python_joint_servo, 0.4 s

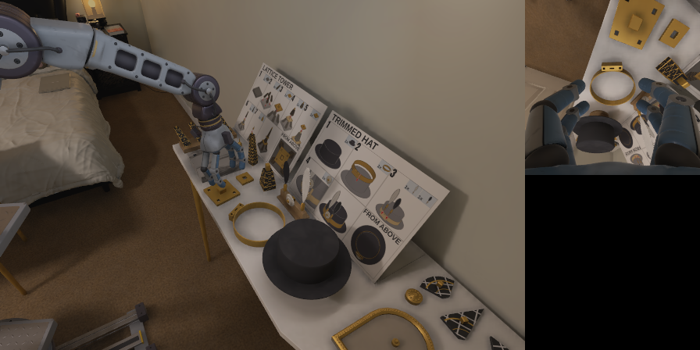R joints -25 48 76 -16 51 -18, 937 250 164, 19 -15 -97, 61 80 0, 76, tips 18 -46 147, 18 45 147, -18 45 147, -18 -45 147. Torso joints 424. Base. Camera 989 -468 764, 5 76 -65, 100 -8 -1
arm.servo_j([-0.438, 0.830, 1.320, -0.281, 0.895, -0.317])
arm.gripper.move(0.076)
arm.move_thumb(0.018, -0.046, 0.147)
arm.move_index(0.018, 0.045, 0.147)
arm.move_middle(-0.018, 0.045, 0.147)
arm.move_ring(-0.018, -0.045, 0.147)
torso.move(0.424)
base.move(0.000, 0.000, 0.000)

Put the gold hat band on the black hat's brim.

arm.servo_j([-0.445, 0.814, 1.370, -0.288, 0.865, -0.297])
arm.gripper.move(0.077)
arm.move_index(0.018, 0.047, 0.147)
arm.move_middle(-0.018, 0.047, 0.147)
arm.move_ring(-0.018, -0.047, 0.147)
torso.move(0.390)
